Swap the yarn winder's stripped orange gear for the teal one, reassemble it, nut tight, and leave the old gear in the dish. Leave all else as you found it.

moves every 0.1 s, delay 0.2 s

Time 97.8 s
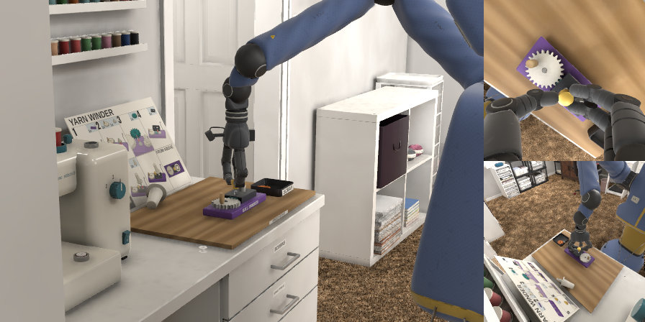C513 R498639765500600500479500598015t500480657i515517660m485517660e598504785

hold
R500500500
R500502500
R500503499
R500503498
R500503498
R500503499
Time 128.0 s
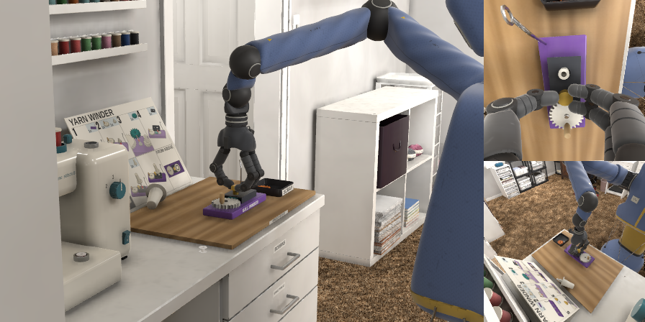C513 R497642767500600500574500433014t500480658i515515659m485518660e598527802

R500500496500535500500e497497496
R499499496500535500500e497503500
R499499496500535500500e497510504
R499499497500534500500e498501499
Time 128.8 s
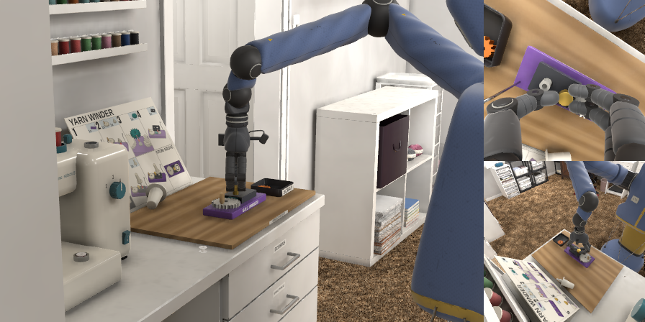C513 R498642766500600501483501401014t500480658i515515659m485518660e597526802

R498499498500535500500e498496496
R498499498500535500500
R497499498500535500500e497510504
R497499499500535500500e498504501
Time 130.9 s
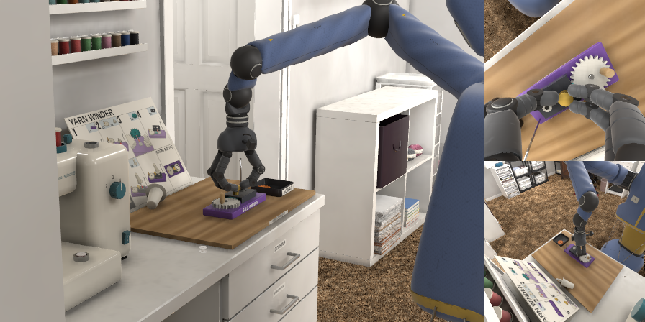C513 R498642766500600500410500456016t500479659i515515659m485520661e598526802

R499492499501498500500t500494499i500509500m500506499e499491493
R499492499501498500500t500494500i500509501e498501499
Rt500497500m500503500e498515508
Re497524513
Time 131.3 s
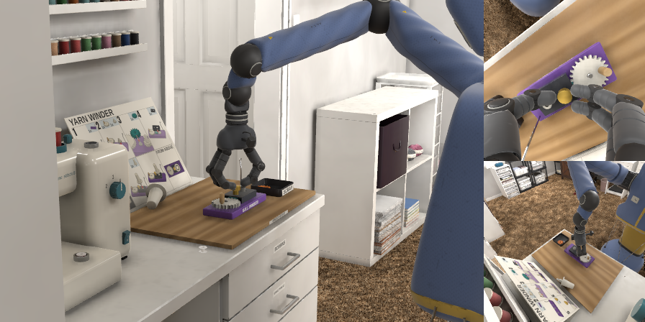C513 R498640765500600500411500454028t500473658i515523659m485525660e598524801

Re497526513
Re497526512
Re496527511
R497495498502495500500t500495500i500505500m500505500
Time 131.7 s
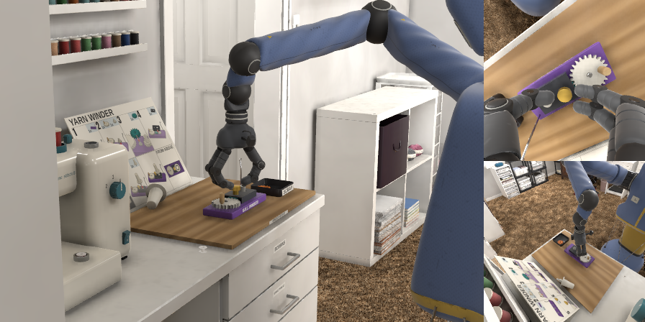C513 R497640766500600500411500454031t500472658i515526660m485526660e597533806

R490486498504483499500e488489486
R480480496507471499500e480475472
R472483496510460498500i500502500e473474464
R467490497511453497500e469478460
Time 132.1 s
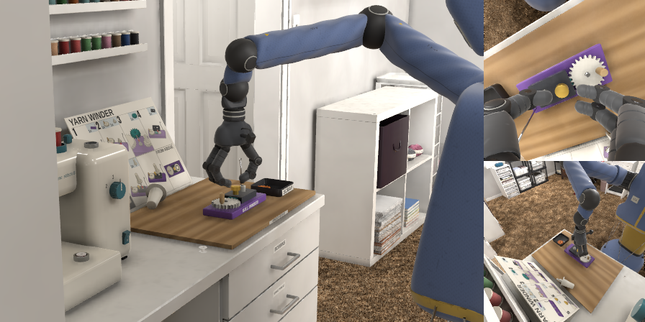C513 R493636765500600505424503435040t500468658i515530660m485530660e593531802

R464495497512452495500e466482457
R462498497513452493500e465485454
R462500497513452492500e465488452
R463501497513452490500e467491452
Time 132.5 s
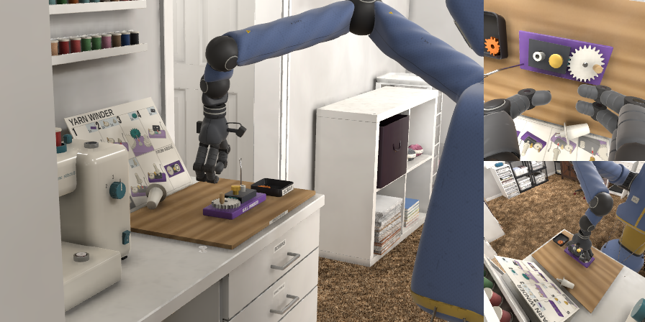C513 R479633765498598520482519404041t500467658i515531660m485531660e580522783

R463502497513453488500e466495449
R461504496514452486500e465498445
R461506496514453484500e465502443
R462508497515453482500e466507442
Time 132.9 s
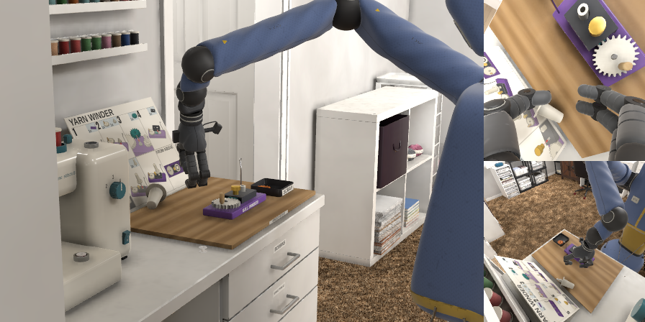C513 R463635764496594535551532420041t500467658i515531660m485531660e567519762

R463509498515455482500e468514448
R468510499513461483500e472525466
R474509500511470486500e477531484
R485509502507481491500e484524493
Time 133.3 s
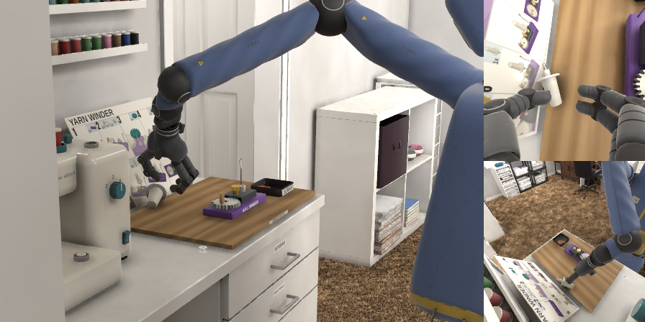C513 R447638763493587549594522474041t500467658i515531660m485531660e554524741

R493506502504490496500e491513496
Re496506498
R501499499501499500500
hold
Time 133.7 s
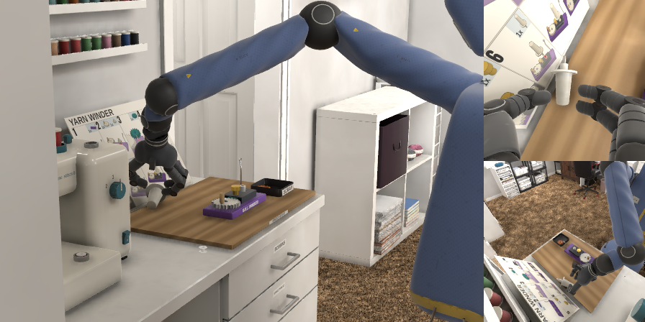C513 R442641764491584553599515493041t500467658i515531660m485531660e551529739

hold
R500499500
hold
hold
hold
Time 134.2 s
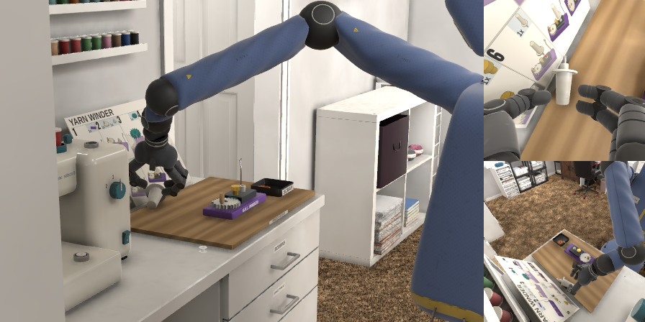C513 R442641764491584554599515493041t500467658i515531660m485531660e550529738

hold
hold
R502498500
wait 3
R500505504499498498500
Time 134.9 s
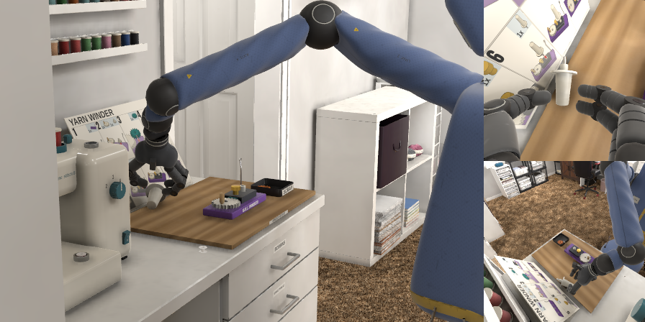C513 R443641764491584554599515493041t500467658i515531660m485531660e551529739

R499511509497496495500
R498519514497496495500e494526516
R499522514t500506500i500496500m500496500e494529519
R500519512i500490500m500490500e496523514
R501510507t500505500i500494500m500495500
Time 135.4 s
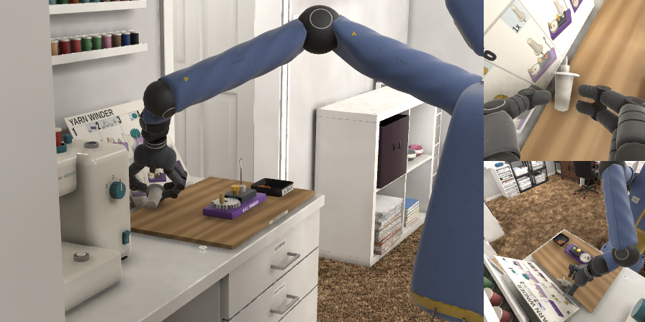C513 R442647768493586550600509497041t500467658i515531660m485531660e549536744

R501502502t500503500i500495500m500495500
R501500499500499500500t500500499i500500499m500499499
Rt500504497i500496498m500495497
Rt500509495i500492496m500492496
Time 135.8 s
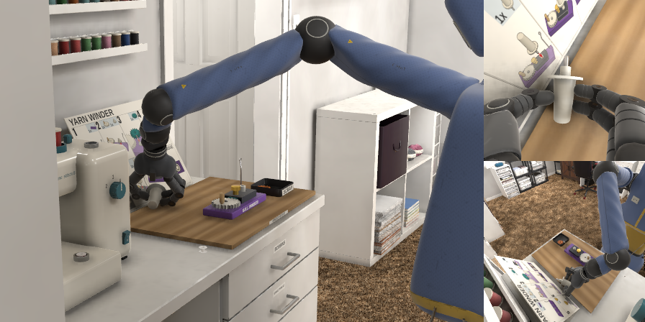C513 R442651771493586551600509498029t500473659i515524660m485524660e549538745

Rt500510496i500491497
Rt500511496i500490497m500491497
R501497500
R501494500500501501500i500489497m500491497
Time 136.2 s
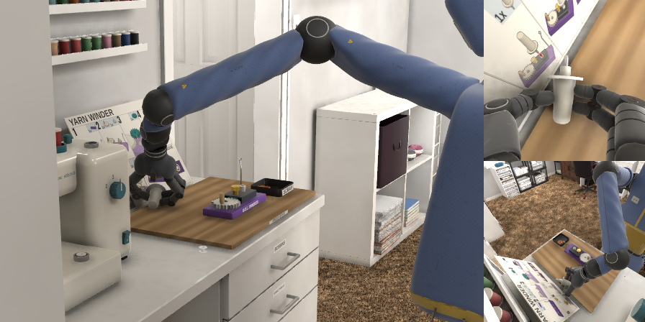C513 R442651771493586550600509498027t500473657i515524659m485522659e549538745

R505486500500503505500t500511495i500489496
R510479500499506510500
R518475501497509517500e530469534
R525476501495513523500e540467546
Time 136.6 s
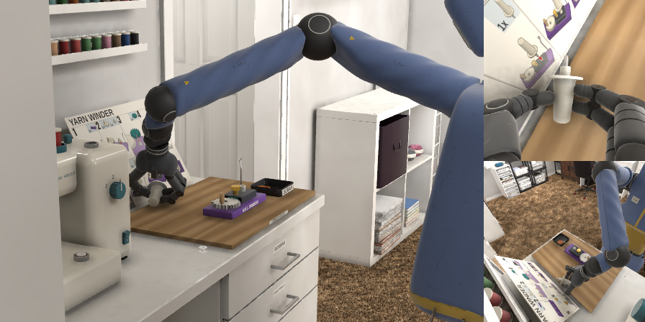C513 R443647771489586551599516494027t500473658i515523660m485522660e553534750

R530478501493515526500e547472555
R530482501491515528500
R531484501490516529500
R532485501487516529500
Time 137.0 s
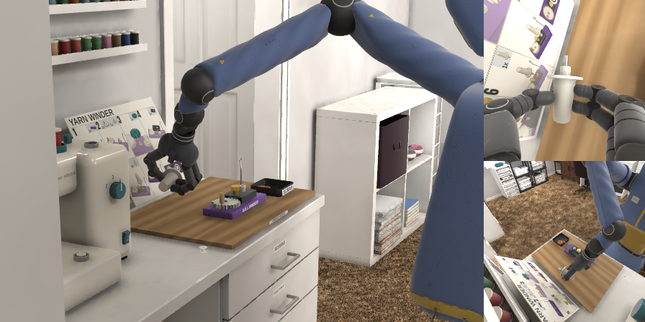C513 R454638772469582547583548472027t500473658i515523660m485522660e571521771

R533484500485515529500
R535485501484515529500e556506555
R535486501482514529500e557512553
R534486501480513529500e559519553
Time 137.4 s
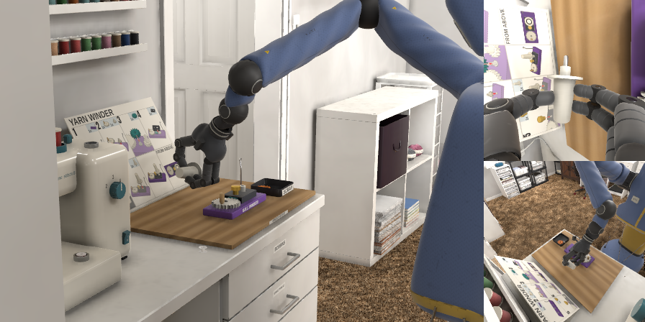C513 R467632773445573541549567444027t500473658i515523660m485522660e593520794

R534487502478512527500e561526553
R533489502477510526500e563533551
R532490502477508525500e566540549
R531491501477507523500e567546546
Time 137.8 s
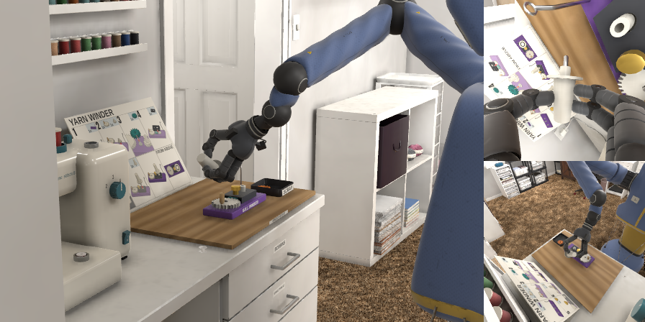C513 R481626774426559532511557419027t500473658i515523660m485522660e617528815

R530492501477505522500e569553542
R529494501477504521500e571559538
R528496502478503520500e571564533
R527498502478502518500e566565526
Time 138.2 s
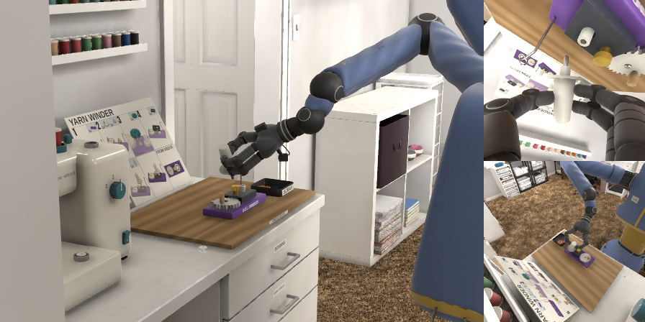C513 R493623774412543522489526404027t500473658i515523660m485522660e643546831

R520500501484501514500e553553518
R510502501492500508500
R502502499497499504500
hold
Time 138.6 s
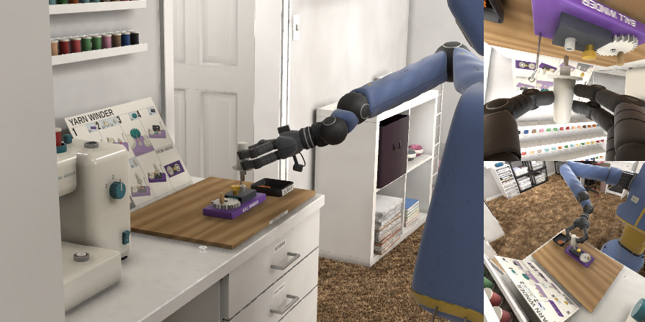C513 R501622775406531516483501401027t500473658i515523660m485522660e661564839

hold
hold
hold
hold
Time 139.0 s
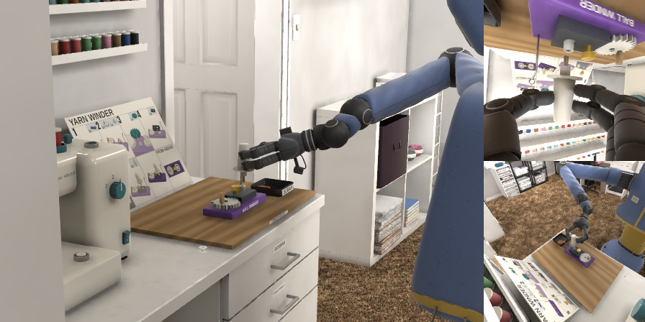C513 R502623775406529515484499401027t500473658i515523660m485522660e663566839

hold
hold
Rt500511495i500489494
R499499498
R499499497
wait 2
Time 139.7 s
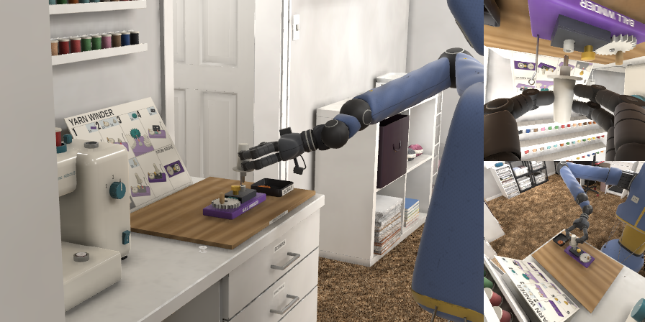C513 R501623775406529515484499401027t500473658i515523660m485522660e662567839

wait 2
R499499497
R499500496
R499502496
R500503498
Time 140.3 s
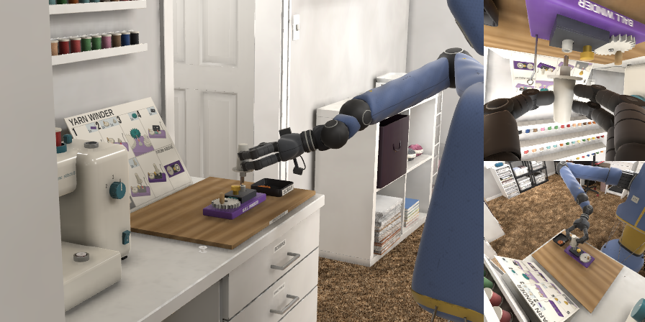C513 R501623774406529515484499401027t500473658i515523660m485522660e662567839

R500503499
R500503499
R500504499
R500504499
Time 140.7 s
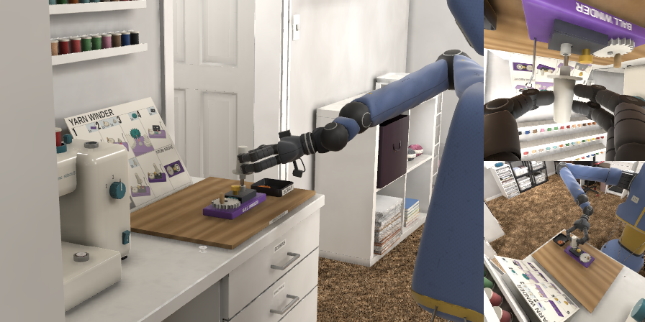C513 R501625774406529515484499401027t500473658i515523660m485522660e661568840

R500504499
R500504498
R501504498
R501504498
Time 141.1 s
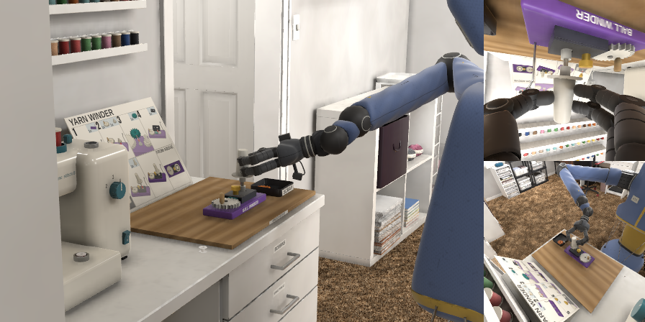C513 R501627774406529515484499401027t500473658i515523660m485522660e661571840

R500503499
R500503499
R500504499
R500504498
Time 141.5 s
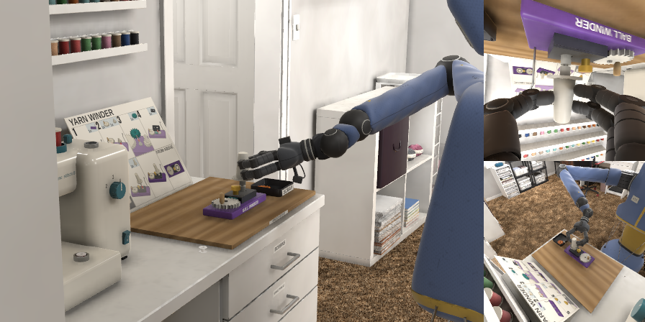C513 R501629774406529515484499401027t500473658i515523660m485522660e661573840

hold
R500499499
hold
hold
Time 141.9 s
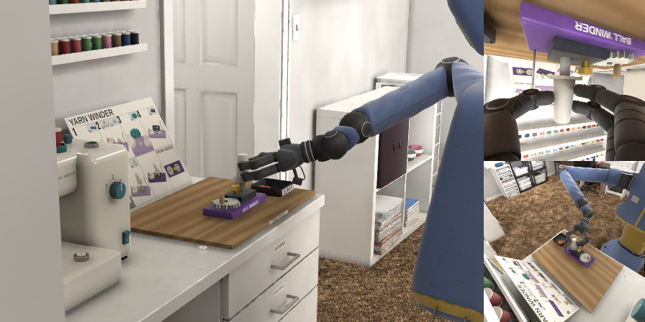C513 R501630774406529515484499401027t500473658i515523660m485522660e661573840

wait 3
R500499498t500508497i500492496m500494498
Rt500502499i500497499m500498499
Rt500499500i500501500m500501500
R501498498t500498500i500503500m500502500
R504497498t500497500i500504500m500503500
R508496497t500496500i500505500m500505500
